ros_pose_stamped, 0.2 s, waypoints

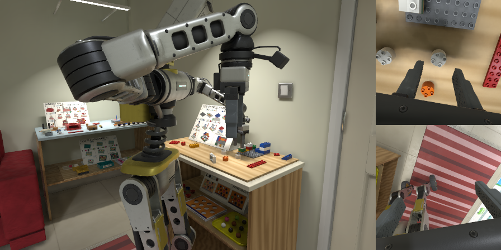R 349 -331 350, 0 0 -100, 0 -100 0, 110. L 287 450 93, 0 0 -100, 74 -68 0, 46. Base. Camera 402 -811 442, -31 93 -18, 95 31 -2
right_pose: {position: {x: 0.3493, y: -0.3305, z: 0.3504}, orientation: {x: -1.000, y: 0.000, z: 0.000, w: 0.000}}
right_gripper: {position: 0.1100}
left_pose: {position: {x: 0.2865, y: 0.4502, z: 0.0933}, orientation: {x: -0.916, y: -0.402, z: 0.002, w: 0.001}}
left_gripper: {position: 0.0463}
base: {forward: 0.0000, left: 0.0000, turn_left: 0.000}

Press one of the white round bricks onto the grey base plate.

right_pose: {position: {x: 0.3493, y: -0.3306, z: 0.3503}, orientation: {x: -1.000, y: 0.000, z: 0.000, w: 0.000}}
left_pose: {position: {x: 0.2857, y: 0.4490, z: 0.0873}, orientation: {x: -0.916, y: -0.402, z: 0.003, w: -0.001}}
base: {forward: 0.0003, left: 0.0000, turn_left: 0.000}
